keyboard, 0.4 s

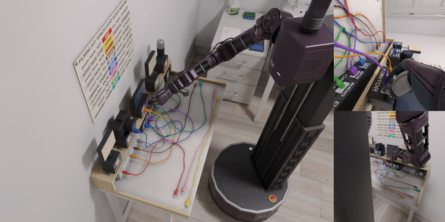R -73 1108 934, -76 61 22, -35 -9 -93, 6, tips 13 26 104, 14 51 105, 6 37 55, -8 34 50, -17 32 46. Base. Camera 2048, 0 78 62, 100 0 0

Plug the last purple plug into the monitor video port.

> a3 r1 w2 q1 x6 middle 0 0 -1 ring 0 0 -2 little 0 1 -2
